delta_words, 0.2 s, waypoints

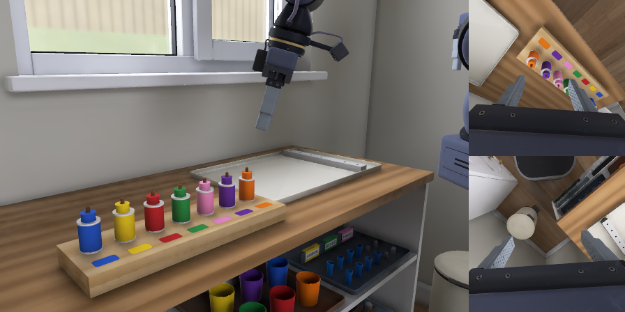R 602 -3 954, 0 100 0, -100 0 -8, 110. L 54 92 668, -26 96 4, -16 0 -99, 70. Base. Camera 289, 0 23 97, 100 0 0

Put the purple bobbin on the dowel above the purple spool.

R right 0 tipaway 0 L right 1 up 2 tipaway 0 B500500500
